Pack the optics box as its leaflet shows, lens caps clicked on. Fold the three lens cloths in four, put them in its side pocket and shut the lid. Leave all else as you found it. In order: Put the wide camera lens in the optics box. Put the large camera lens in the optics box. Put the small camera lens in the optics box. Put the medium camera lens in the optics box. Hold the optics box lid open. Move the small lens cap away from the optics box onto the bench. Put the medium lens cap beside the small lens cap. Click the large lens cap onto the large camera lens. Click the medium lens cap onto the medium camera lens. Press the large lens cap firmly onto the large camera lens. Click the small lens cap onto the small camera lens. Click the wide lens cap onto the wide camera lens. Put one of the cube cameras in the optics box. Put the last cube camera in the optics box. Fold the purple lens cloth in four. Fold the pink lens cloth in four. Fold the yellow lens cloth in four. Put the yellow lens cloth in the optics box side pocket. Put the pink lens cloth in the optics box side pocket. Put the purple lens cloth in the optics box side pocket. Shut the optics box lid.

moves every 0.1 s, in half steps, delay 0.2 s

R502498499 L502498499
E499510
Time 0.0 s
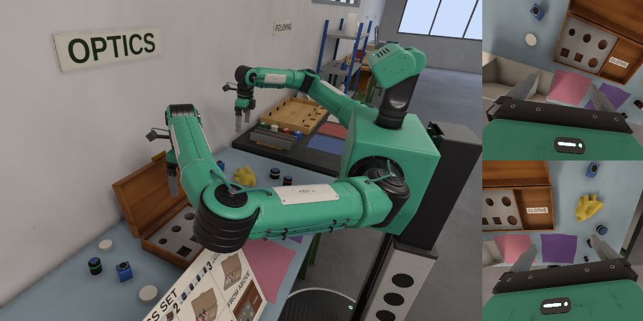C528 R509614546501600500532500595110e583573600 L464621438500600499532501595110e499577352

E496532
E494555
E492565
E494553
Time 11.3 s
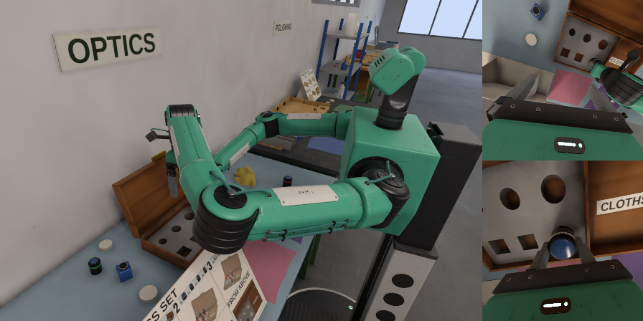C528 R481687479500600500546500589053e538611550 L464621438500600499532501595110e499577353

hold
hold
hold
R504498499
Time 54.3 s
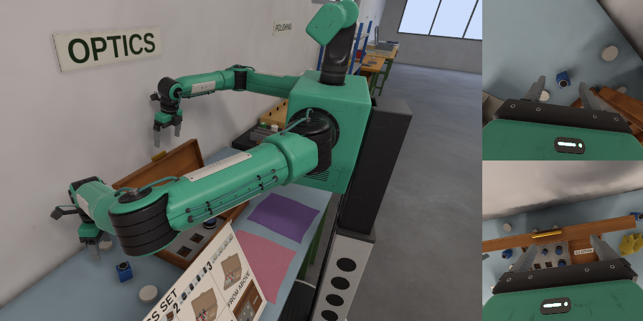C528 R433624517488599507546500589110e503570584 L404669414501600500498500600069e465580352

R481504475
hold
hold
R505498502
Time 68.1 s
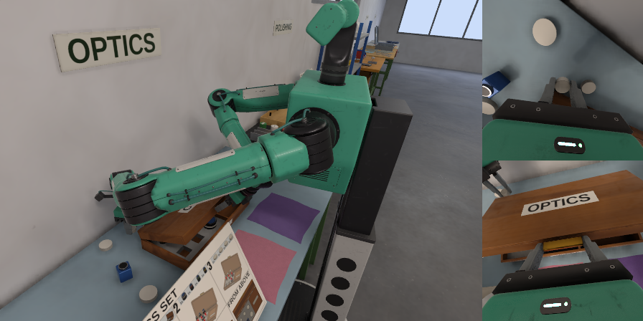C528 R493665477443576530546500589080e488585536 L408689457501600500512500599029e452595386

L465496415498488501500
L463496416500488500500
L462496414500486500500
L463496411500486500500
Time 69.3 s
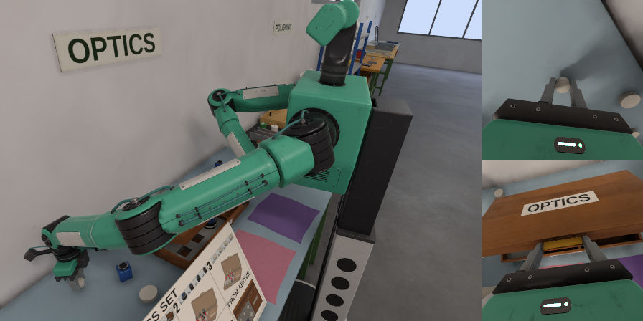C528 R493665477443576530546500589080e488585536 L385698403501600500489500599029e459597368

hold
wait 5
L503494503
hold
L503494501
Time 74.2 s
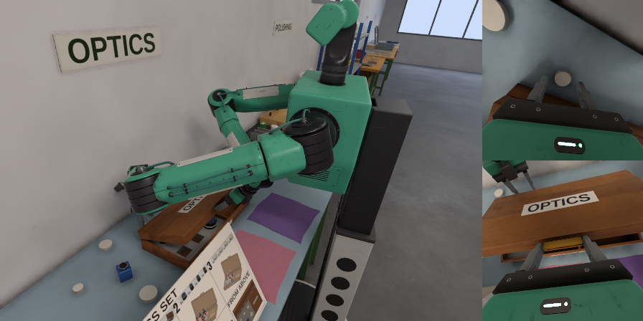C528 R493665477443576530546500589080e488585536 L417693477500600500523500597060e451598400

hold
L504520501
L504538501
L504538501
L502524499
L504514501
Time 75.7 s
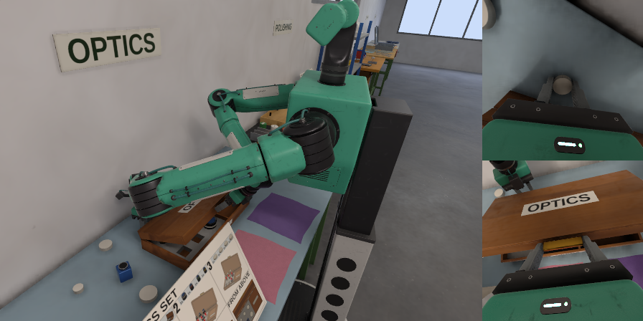C528 R493665477443576530546500589080e488585536 L417702477500600500523500597037e453603402

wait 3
L499476492
L495454480
L488450464
L481458451e497472459
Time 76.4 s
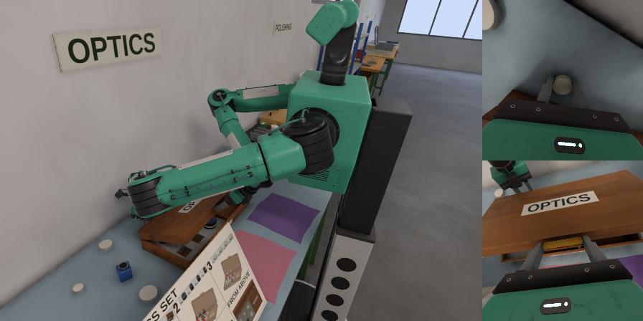C528 R493665477443576530546500589080e488586536 L417699476500600500523500597037e452602401

L475468439500494500500e498474456
L472480431500488500500
L470490426500488500500
L470496424500488500500
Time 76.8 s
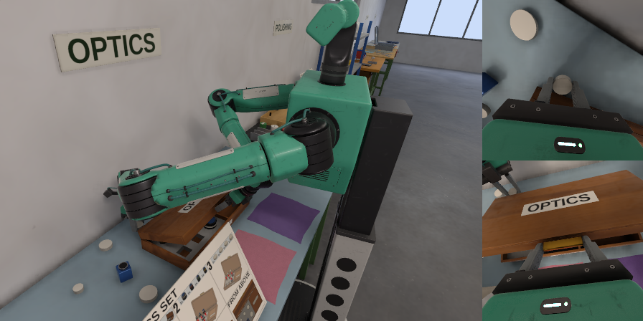C528 R493665477443576530546500589080e488586536 L412691464500600500520500598037e451596391

L470498424498486501500
L470496426498486501500
L470496426500486500500
L470496426500486500500
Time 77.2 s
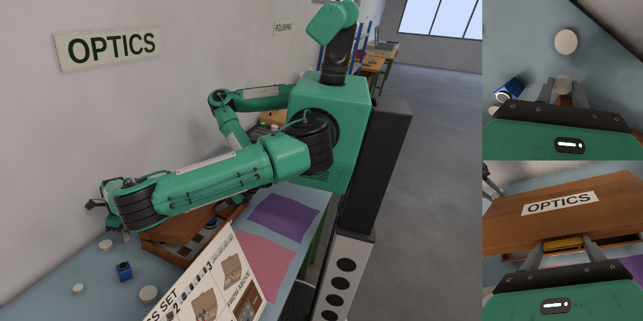C528 R493665477443576530546500589080e488586536 L404690447500600500510500599037e453594380

L471504428500486500500
L472512431501488502500
L476528436499492503500
L481540445
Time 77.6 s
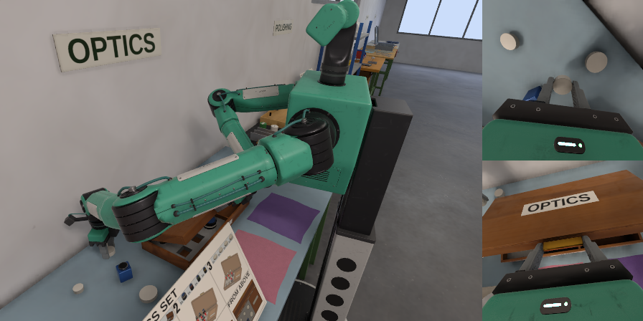C528 R493665477443576530546500589080e488586536 L397691430501600500500500600037e456593372

L491540467
L499530490
L503514501
L503502503500500500529
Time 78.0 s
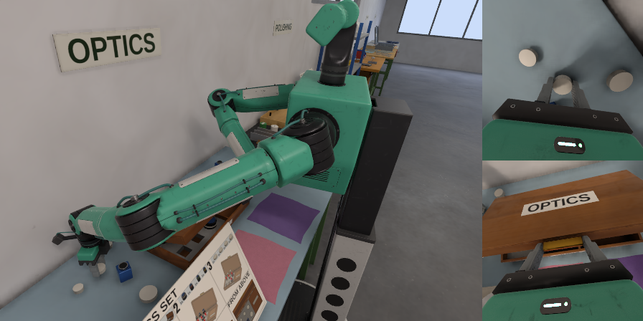C528 R493665477443576530546500589080e488586536 L394700420500600500497500600037e458597371

hold
hold
L504496501
hold
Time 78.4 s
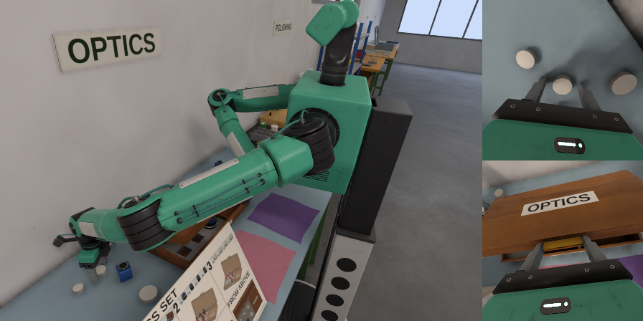C528 R493665477443576530546500589080e488585536 L394701420500600500497500600066e458599372

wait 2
L503474508
L501454515501502502500
L496456525503512508500
L493468536503522514503
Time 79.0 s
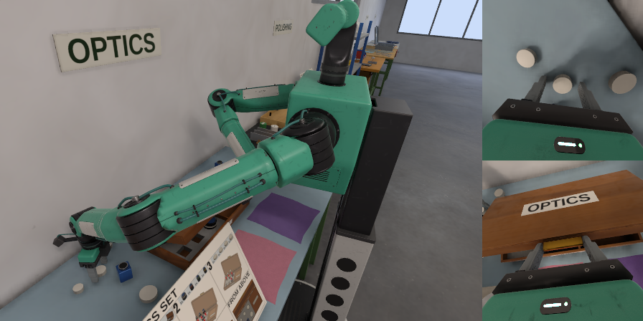C528 R493665477443576530546500589080e488586536 L394700421500600500497500600066e458598371

L491478548501526516500
L487482555502526518500
L488484557504526518500
L490484556504528518500e491496522
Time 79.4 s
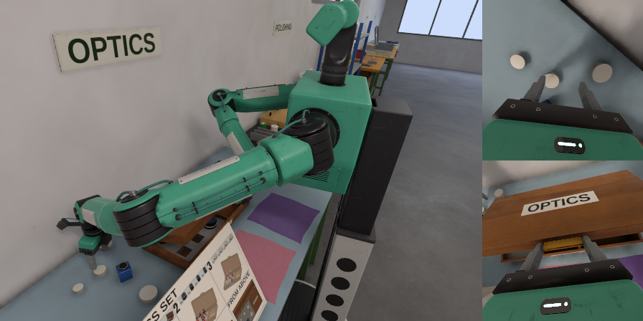C528 R493665477443576530546500589080e488586536 L392693428492600502511499599069e457594371

L489490554504528518500e491500524
L490496552503524516500e491506529
L491506548501516510500
L491512543
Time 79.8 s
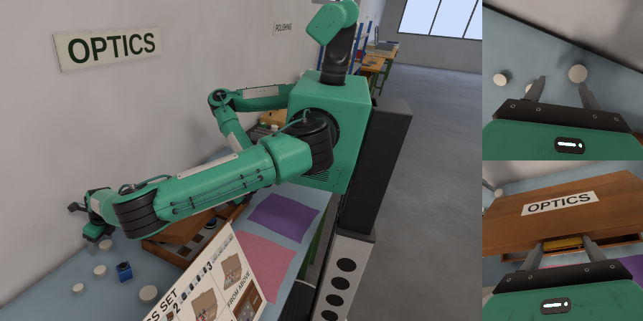C528 R493665477443576530546500589080e488585536 L388690441480598508532499595069e455593375

L498510526
L503502508
hold
hold
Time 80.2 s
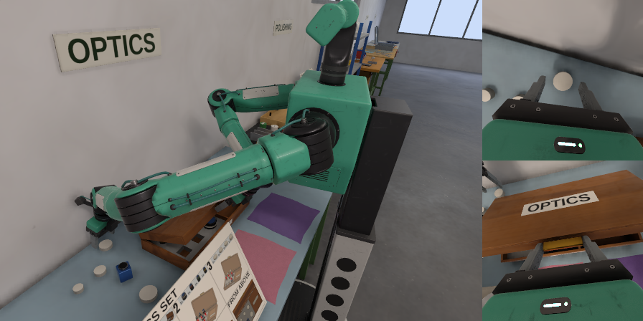C528 R493665477443576530546500589080e488585536 L386693449476597510539500592069e454596381

hold
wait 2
L504516505
L504536507
L506538504
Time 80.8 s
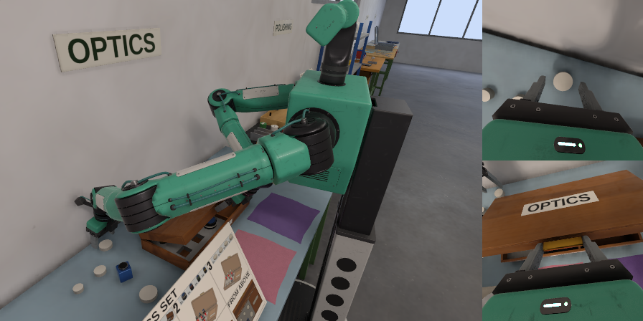C528 R493665477443576530546500589080e488585536 L386693449476597510539500592069e454596381

L503524501
L504512501
hold
hold
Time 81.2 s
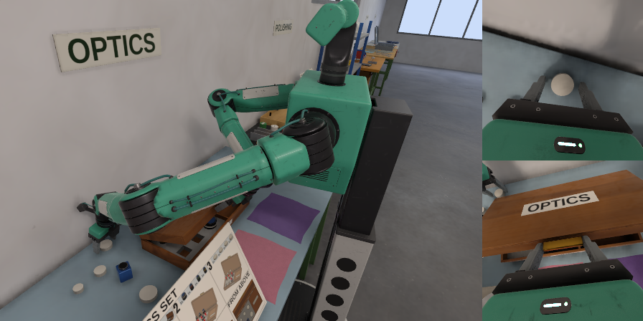C528 R493665477443576530546500589080e488585536 L386701450476597510539500592069e454600385

L502496499500500500460
L502496499500500500460
L503496501500498500460
L503496501500500500460
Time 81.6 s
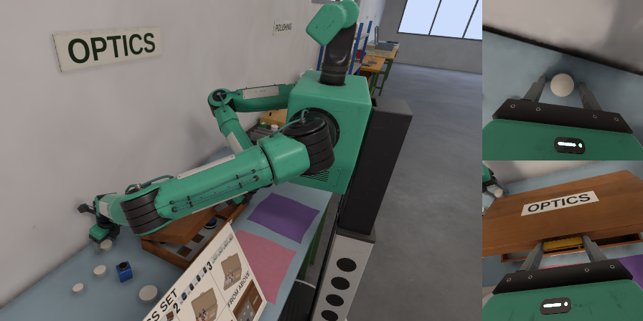C528 R493665477443576530546500589080e488585536 L386701450476597510539500592068e454600385

L503496501500500500490
L503496501500500500490
L503496501500500500490
hold
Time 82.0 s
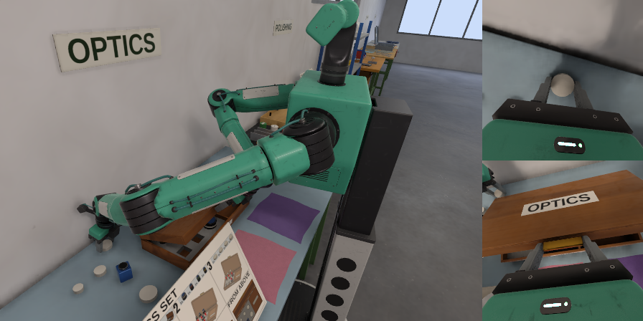C528 R493665477443576530546500589080e488585536 L386701450476597510538500592045e454600385

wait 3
L506474494
L509450482
L509440471
R504494501 L512444462
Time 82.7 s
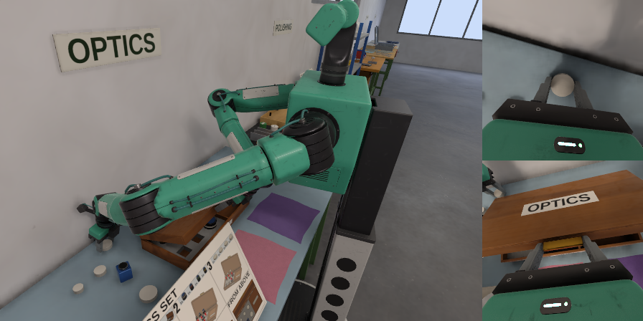C528 R493665477443576530546500589080e488586536 L386699449476597510538500592045e454599384

R499486504497500499500 L515448457
R494474506497500497500 L520452453
R487460511496500495500 L527458455
R478450516496498493500 L536464456
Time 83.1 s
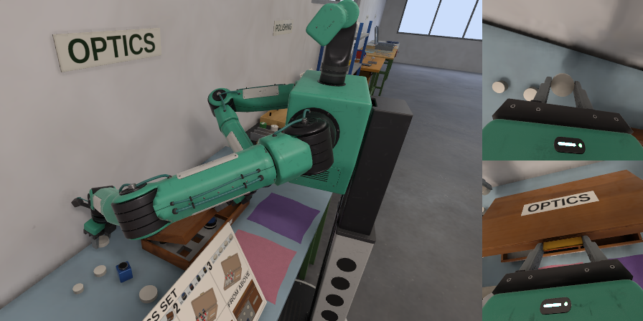C528 R493665477444577530546500589080e488585537 L388688441476597510538500592045e456592372

R469444519495498491500 L541468459
R462440524495498491500 L545470459
R453438529492500490500 L546472461
R447442531492500488500 L544472462
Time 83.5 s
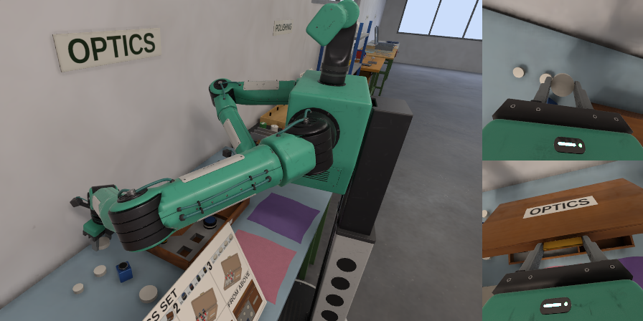C528 R488655480449582527546499589080e488576546 L395680431476597510538500592045e461586359

R440444535494498489500 L546470461
R436450537492500490500 L543472464
R433458538492500488500 L526484478
R429462541494500487500
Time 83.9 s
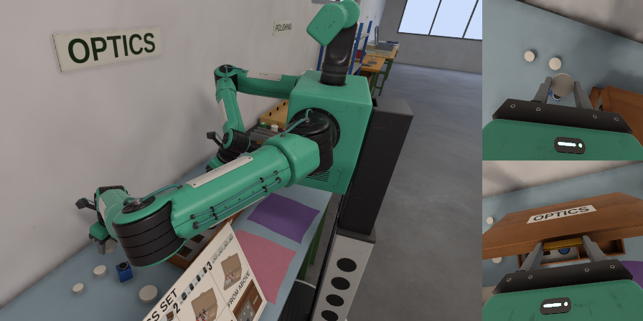C528 R477643485457587523546500589080e491565560 L405674422476597510538500592045e468582347

R428470542492498490500 L501500502
R426476542492500490500
R426484542494500487500
R426490542494500487500
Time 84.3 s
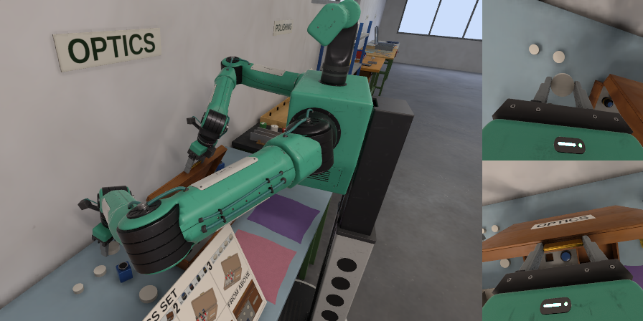C528 R462635493466592518546500589080e496559572 L408672419477597510538500592045e471581344

R429498541492500490500
R433502538492500490500
R438508536494500489500
R445510531495500491500
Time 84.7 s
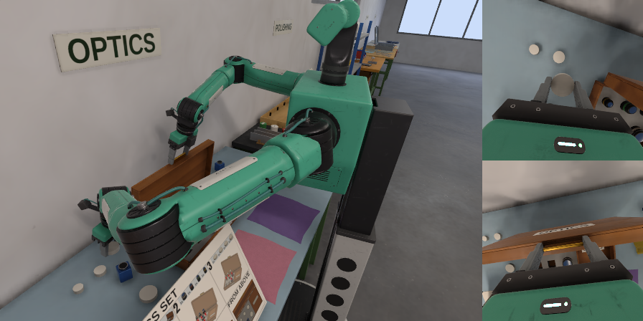C528 R445632502476596513546500589080e499560576 L408672419477597510538500592045e471581344

R452512527496500493500
R462512524496500495500
R470510519497500497500
R477508514497500497500
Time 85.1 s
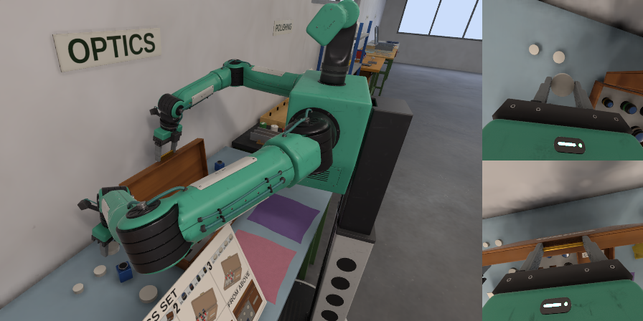C528 R432635508484598509546500589080e498563576 L408672419477597510538500592045e471581344

R485506512
R490504508498500501500
hold
hold
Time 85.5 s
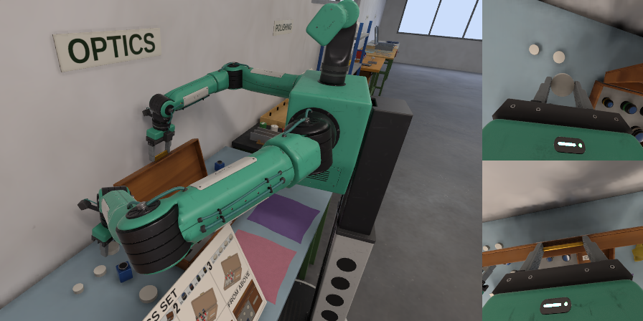C528 R427637511488599507546500589080e497566574 L408672419477597510538500592045e471581344

R503498501
hold
hold
R503498501500500500525
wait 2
